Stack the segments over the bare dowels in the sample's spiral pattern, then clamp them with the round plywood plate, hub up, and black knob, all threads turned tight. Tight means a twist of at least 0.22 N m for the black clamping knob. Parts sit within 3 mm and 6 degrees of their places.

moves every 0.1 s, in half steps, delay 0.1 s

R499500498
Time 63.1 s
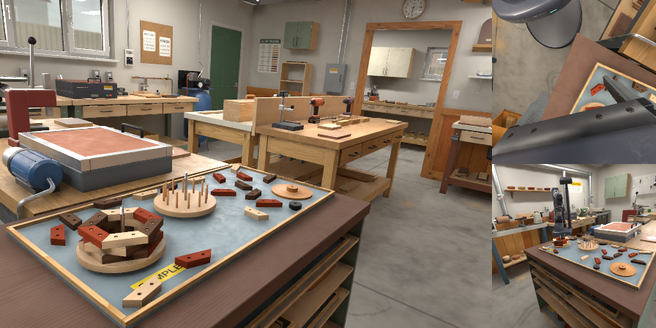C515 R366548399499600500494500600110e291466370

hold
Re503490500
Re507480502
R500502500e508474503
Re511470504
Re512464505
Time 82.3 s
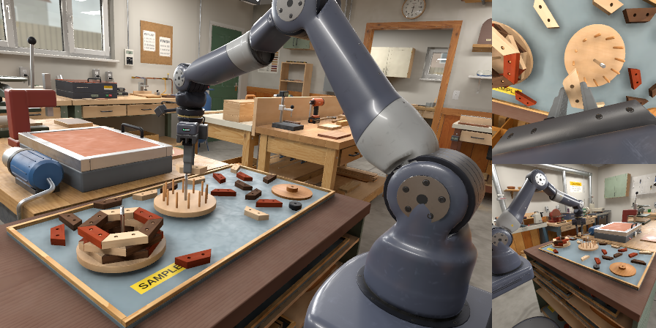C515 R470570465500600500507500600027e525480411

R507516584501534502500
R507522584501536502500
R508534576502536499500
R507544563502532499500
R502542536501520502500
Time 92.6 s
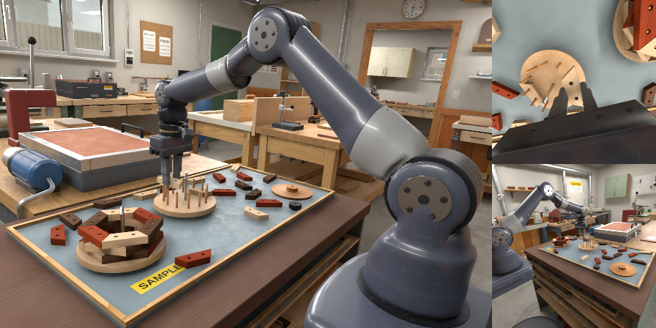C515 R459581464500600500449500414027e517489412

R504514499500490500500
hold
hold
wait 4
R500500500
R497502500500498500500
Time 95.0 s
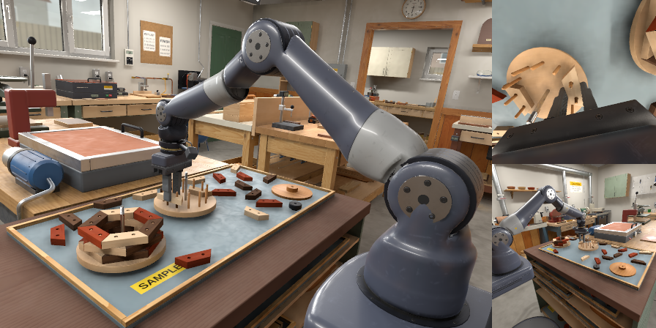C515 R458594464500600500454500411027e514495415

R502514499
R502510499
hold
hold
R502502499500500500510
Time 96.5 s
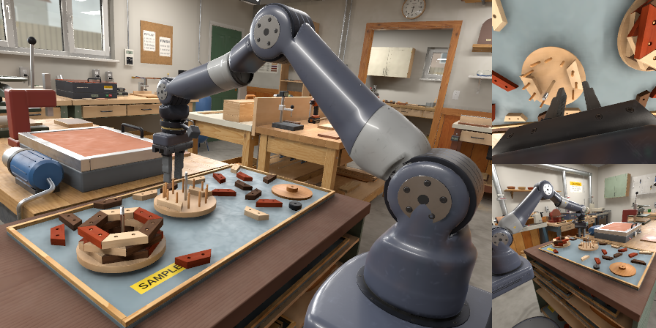C515 R462575465500600500457500410042e521484412

R595486539500478500500
R598496539500480500500
R597502540500480500500
R595506539500478500500
R595512539502478499500
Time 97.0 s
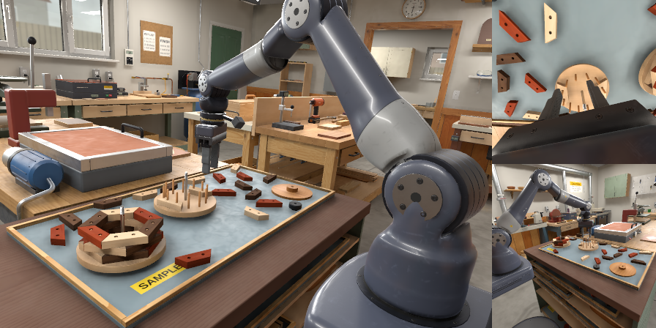C515 R488573476499600500476500403050e535477416

R598516539500478497500
R595520539499480498500
R594524537500480500500
R593530536502478499500
R584542532502478499500
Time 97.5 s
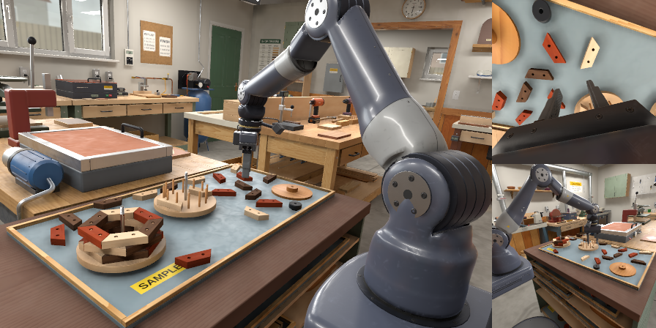C515 R514579486499600500496500400050e546477422

R575558530500478500500
R555568521500484500500
R529574509502490499500
R508564503502494499500
R503546500
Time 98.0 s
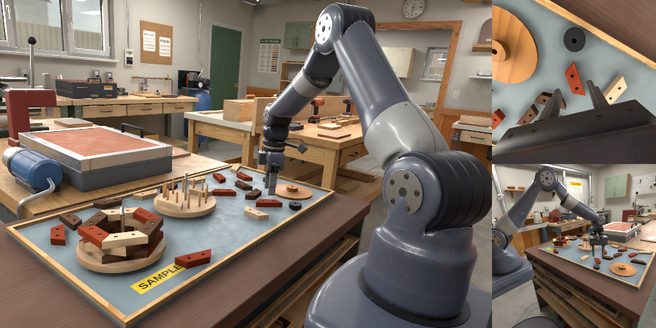C515 R528597492500600500512500401050e549485431

R500526500
R500516497
R499508498
hold
R502498499
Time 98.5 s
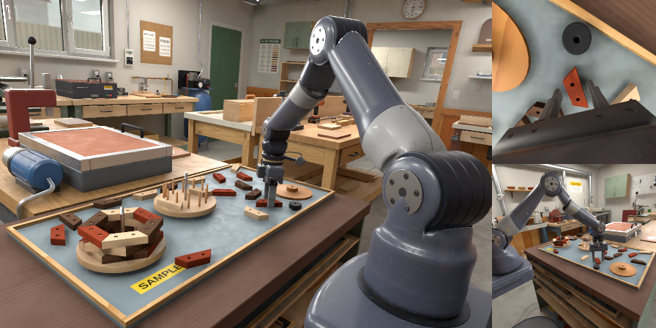C515 R528603492500600500512500401050e548487433

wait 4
R500500497
hold
hold
R500498497
hold
R499498498500500500488
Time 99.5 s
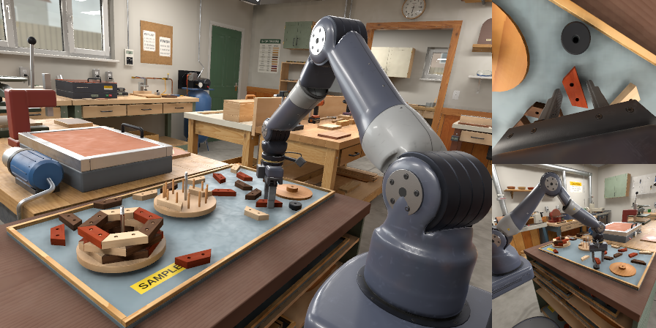C515 R528603492500600500512500401050e548487433

R499498498500498500500
R499498496500496500500
R499498496500496500500
hold
R502498499
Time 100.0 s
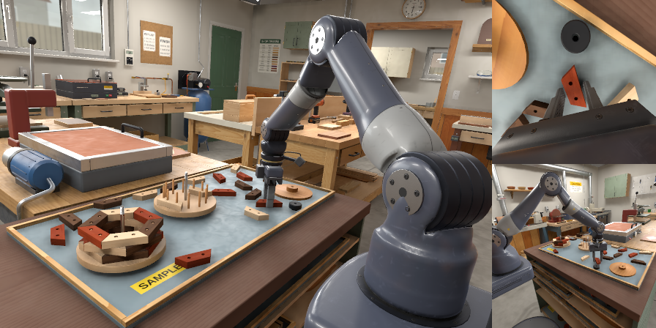C515 R527603491500600500514500401038e548487432

R502498499500500500462
hold
hold
hold
R500496497501498502500
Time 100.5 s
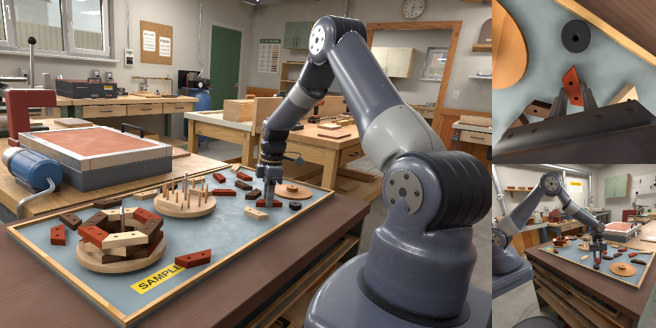C515 R527603491500600500514500401027e548487433

R493480495500488500500
R483464493500478500500
R471462491500470500500
R464468486500464500500
R461474486500462500500
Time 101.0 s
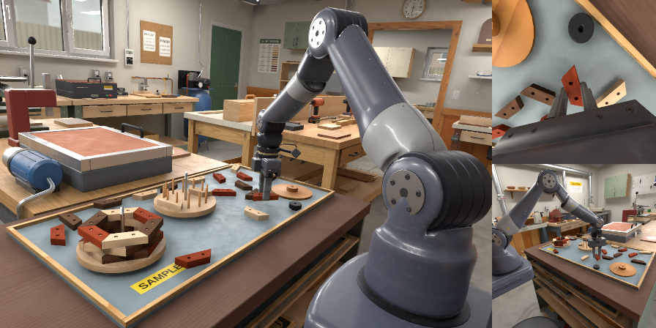C515 R521595489500600500536500407027e546483429

R460476488500462500500
R460478488500464500500
R460478485500464500500
R459478483500462500500
R458478486500462500500
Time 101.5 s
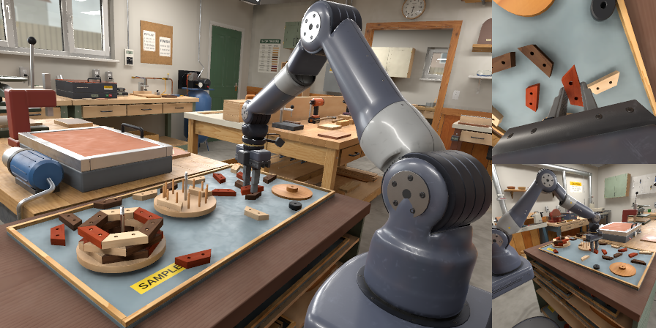C515 R509589486500600500569500428027e541482425

R458480486500462500500
R458480486501462502500
R458482486501464502500
R458482486500464500500
R457484485500462500500
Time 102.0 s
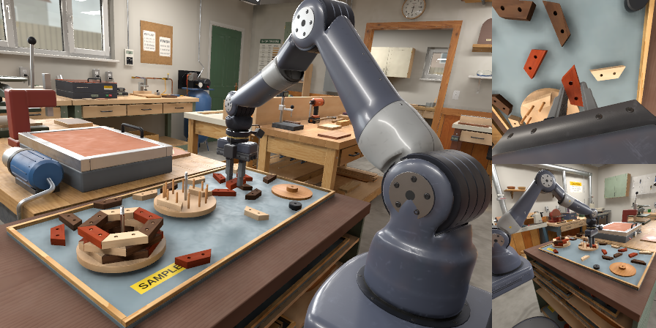C515 R498584483500600500588500453027e536481421

R457484485500462500500
R457484485498462501500
R457484485498464501500
R456488486500462500500
R458494486500464500500
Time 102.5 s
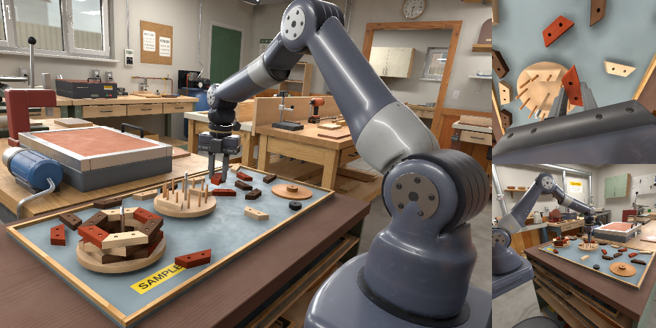C515 R485581479500600500599500488027e530483419

R469506490500472500500
R482516492500482500500
R493514495501492502500
R499504498501498502500
hold
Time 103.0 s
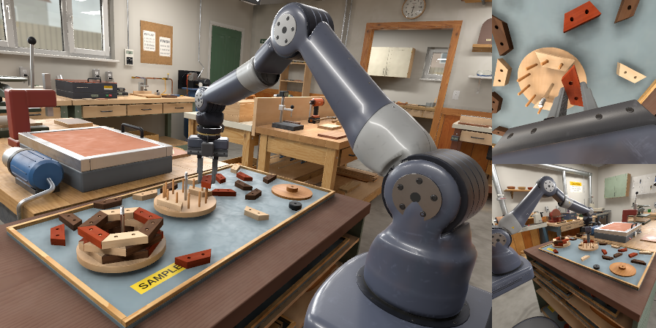C515 R480583477500600500600500503027e527485419

hold
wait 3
R505500496
R506500495500498500500
R505502496
R503502500
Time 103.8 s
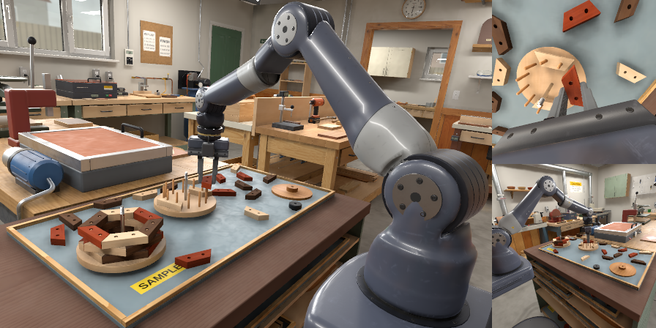C515 R481584477500600500600500504027e527485419

R501506502
R502508499
R502510499
R502510499
hold
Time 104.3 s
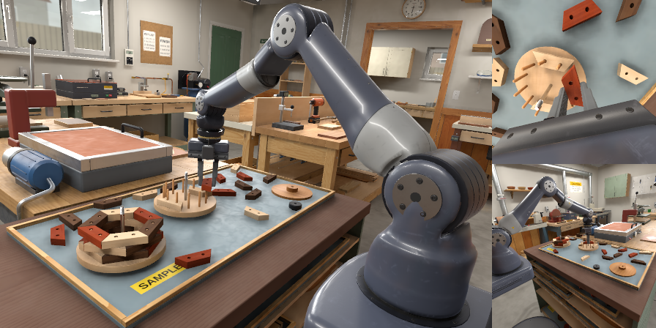C515 R481586477500600500600500504027e527486420

hold
R502498499
hold
R502502499
R504510499
R504522499
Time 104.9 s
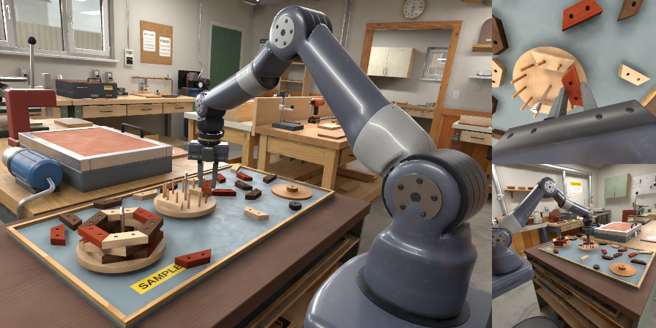C515 R481588477500600500600500504027e527487420

R504528499
R504530499
R504526499
R504522499
R504516499
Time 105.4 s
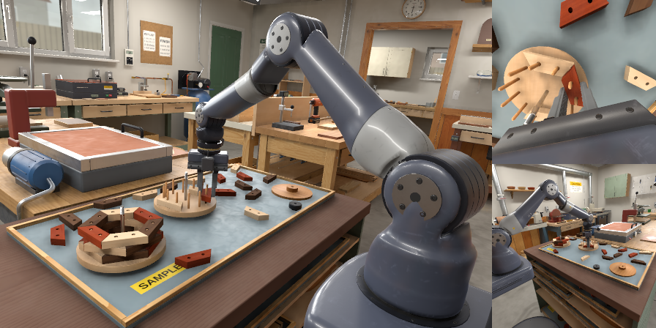C515 R481595477499600500600501504027e525490422

R504510499
hold
R504502499
hold
hold
R504500499500500500510
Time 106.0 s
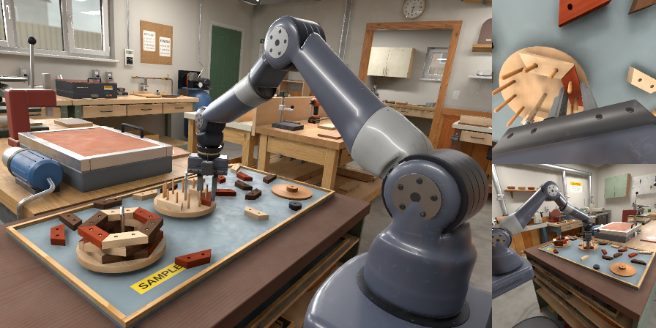C515 R481596477500600500600500504027e525491422

R504500499500500500507
R503500500
hold
R503480497500504500510
R502446493500510500500
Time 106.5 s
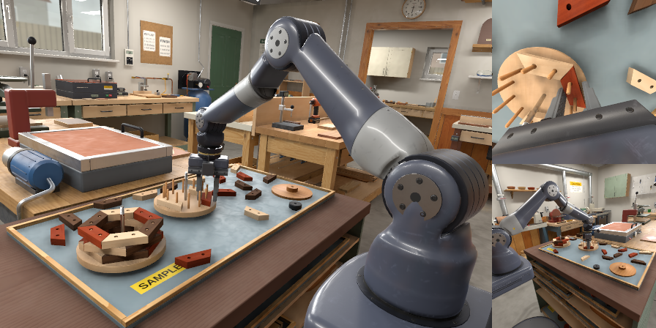C515 R481595477500600500600500503036e525490422

R503432473500518500500
R504440444500528500500
R505456418500534500500
R504472408500536500500
R506486404500536500500
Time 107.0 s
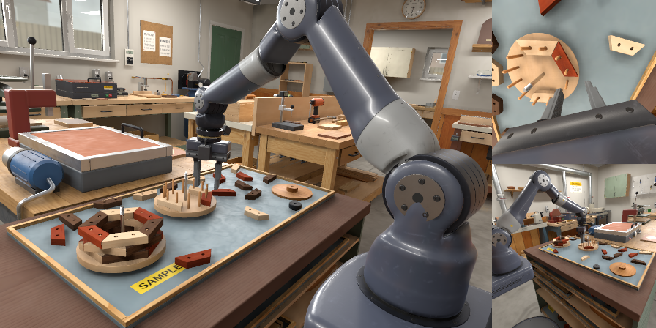C515 R482582461500600500597500476044e529476409

R506496404499536498500
R506502404497536500500
R507506406498536501500
R508510403498538501500
R506514404500536500500
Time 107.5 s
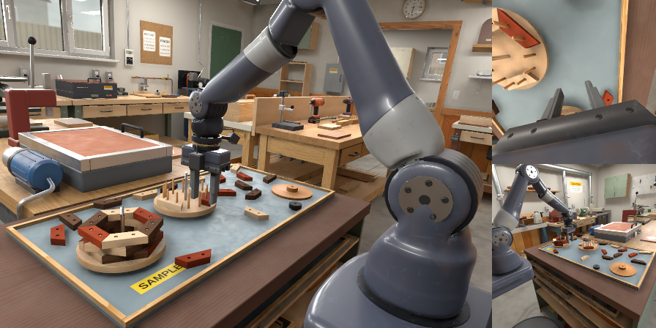C515 R483583435500600500583500445044e531467396

R505520405500536500500
R506522407498536501500
R507530414497536500500
R506536422498534501500
R505538442498528501500
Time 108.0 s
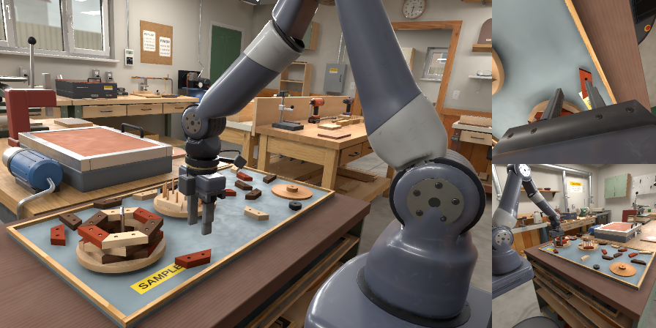C515 R483592409500600500558501419044e529465386

R503532470498518501500
R502526487499510498500
R502518496
R501508502
hold
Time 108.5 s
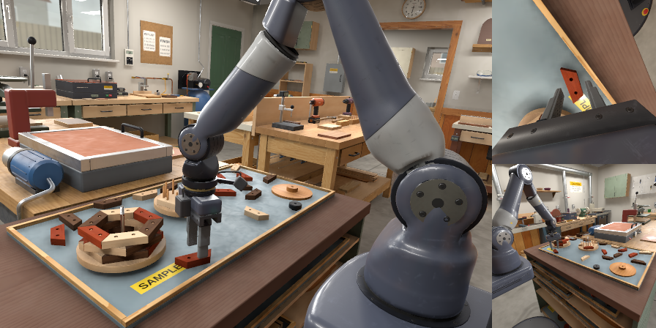C515 R483597406500600500553500415044e525468386

R503500500
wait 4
R503498503
hold
hold
hold
R498502501
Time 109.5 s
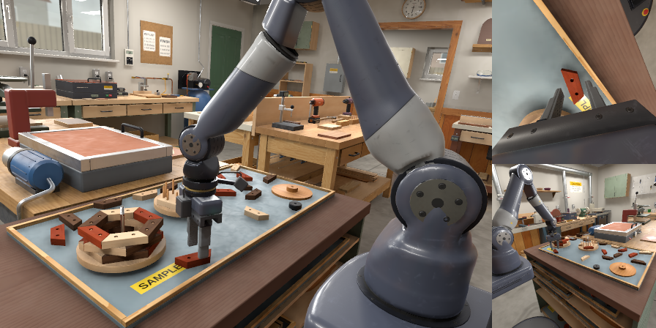C515 R484597406500600500553500415044e525468386

R497506503
R498518501
R500528500
R500524500
R501512502
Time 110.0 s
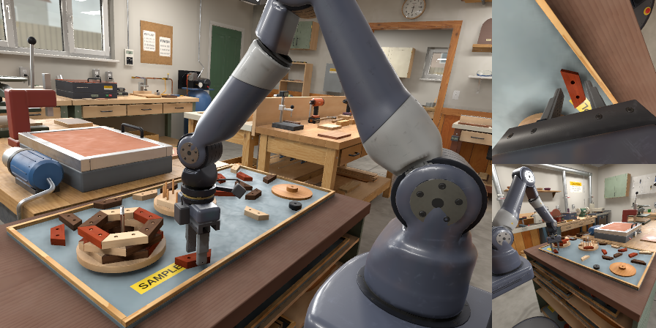C515 R483602407501600500553500415044e521471388

R503502500
hold
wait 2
R503500497501498502490
R503498495501498502460
R505498496500500500460
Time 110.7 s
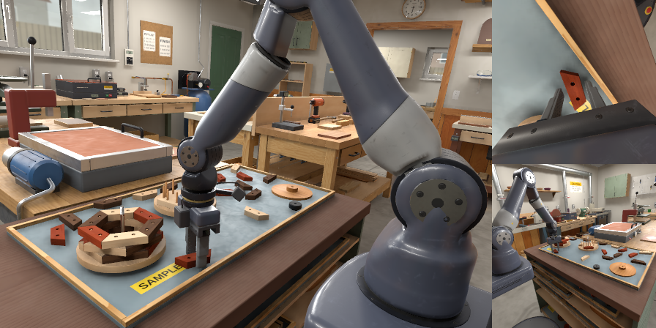C515 R483603406500600500553500415035e521471388

hold
hold
R501494502500498500500
R500464506500492500500
R495432512500484500500
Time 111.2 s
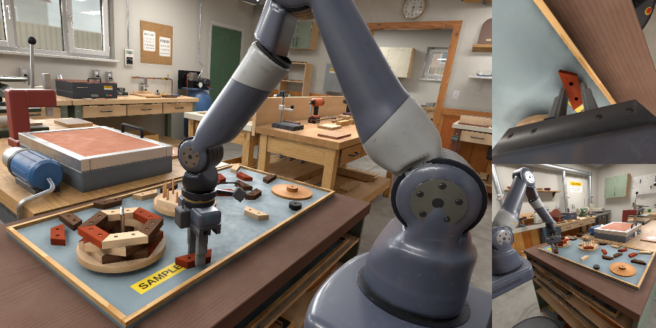C515 R483601406500600500554500416027e523469387

R485422534500474500500
R474428558500466500500
R465440576500464500500
R461454585500464500500
R460468591500464500500
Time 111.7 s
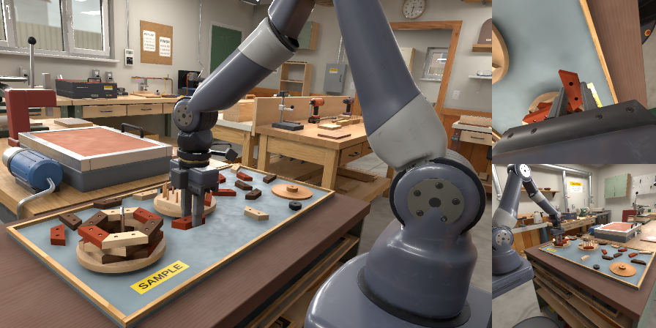C515 R477583420500600500575500434027e529466390

R459476592500464500500
R457482594503464500500
R457488594503466500500
R457492594500466500500
R459496595500464500500
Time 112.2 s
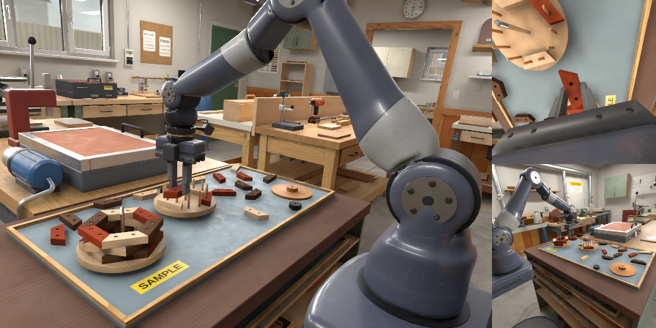C515 R465578446501600500593499463027e521478403

R457502596501464502500
R457504594501464502500
R459510587501466502500
R462514578501470502500
R475520554501480502500
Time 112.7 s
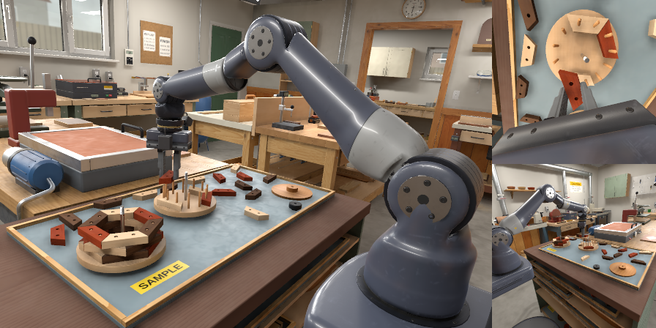C515 R454579471501600499600499496027e512500418

R490524525501490502500
R498514507
hold
hold
hold
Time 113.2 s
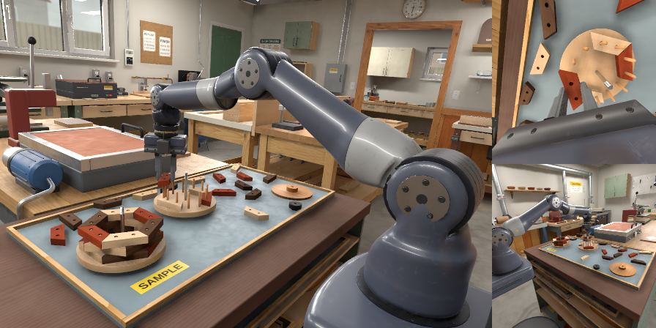C515 R451583477500600500600500503027e511506420

hold
hold
R500496497
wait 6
R500502500500498500500
R500504500
R500506500
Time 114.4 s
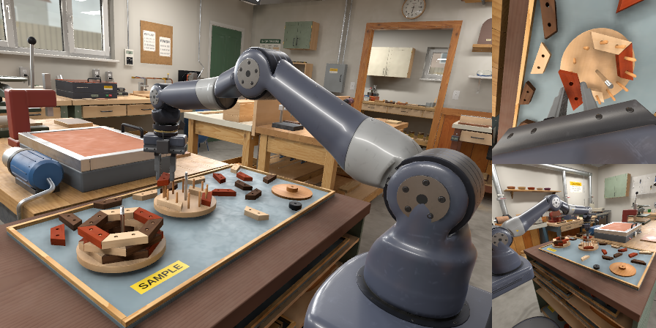C515 R451584476500600499600500504027e511506420

R502508499
R503510500
R503510500
R502506499
hold
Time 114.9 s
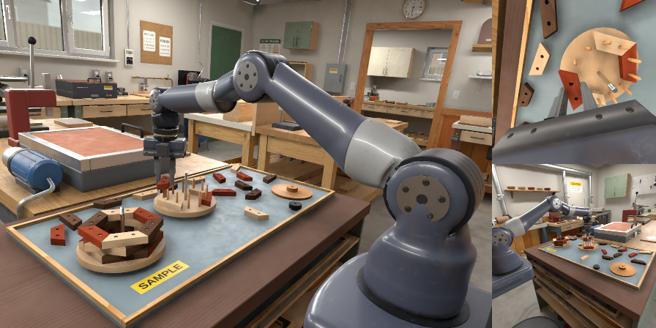C515 R451586477500600500600500504027e510507421

hold
R503498500
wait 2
R502510499
R499524498
R499530498
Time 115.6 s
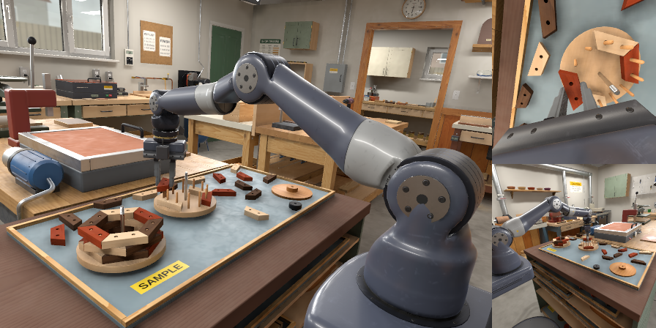C515 R450589476500600499600500504027e510509421

R500528500
R502524499
R502520499
R502514499
R502508499
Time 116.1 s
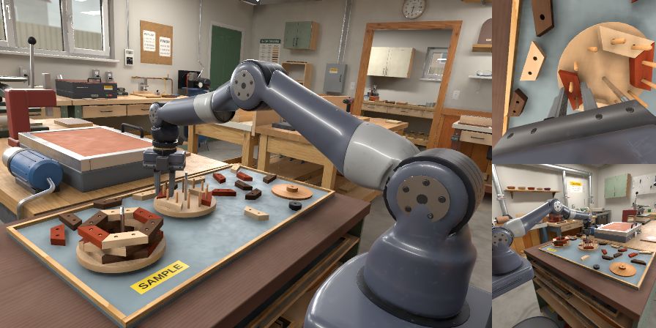C515 R450596476500600499600500504027e509512422

R502502499
hold
hold
R502500499501500502510
R502500499501500502507
hold
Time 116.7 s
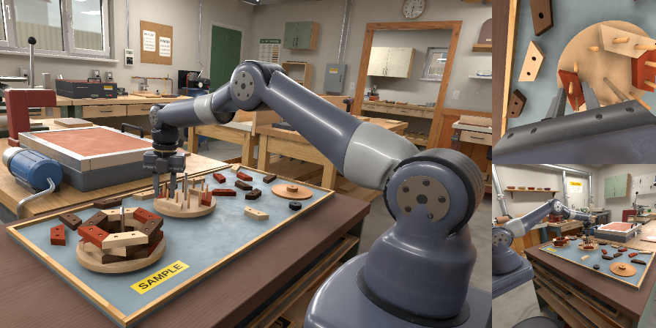C515 R450597476500600500600500504034e509511421

hold
R501486502500502500500
R501464502502510499500
R501454502503524500504
R501462504507542502500
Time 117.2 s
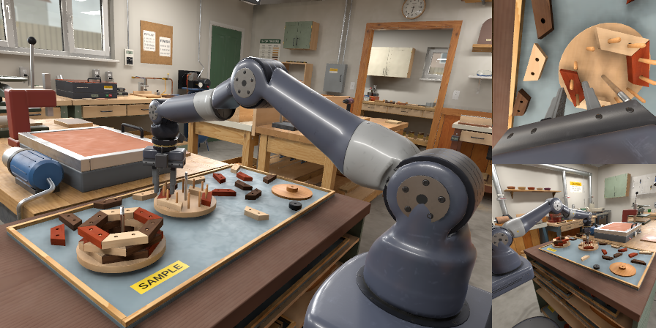C515 R450591477500600501600500495037e510509421

R502470514508558503500
R500470521508568503500
R500472527510574505500
R500474530511574506500
R501476531511576509500
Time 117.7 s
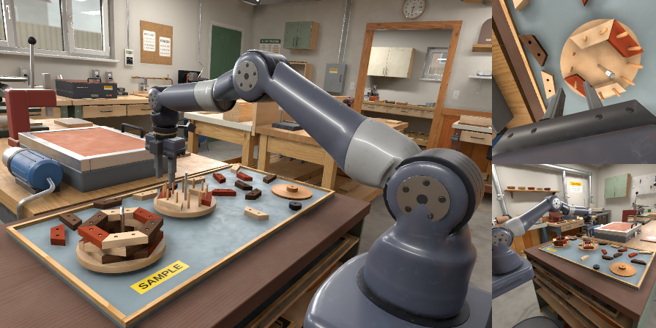C515 R450582484500599511573508432038e510507420

R499480533511576512500
R498484534511574512500
R499486535511574512500
R499490538510574515500
R500492540510574518500
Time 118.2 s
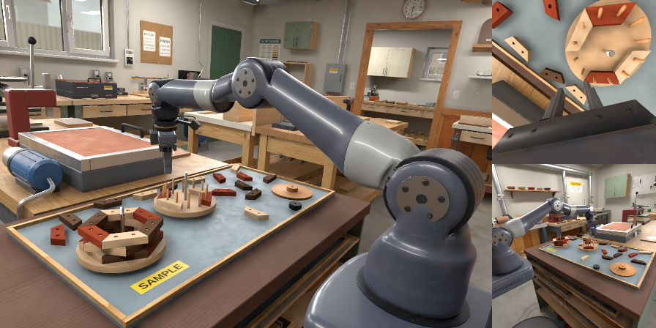C515 R449579492500598521517520403038e510512422

R500496540510574518500
R499498538512574519500
R499504535511572522500
R502508533510570523500
R502514530510570523500
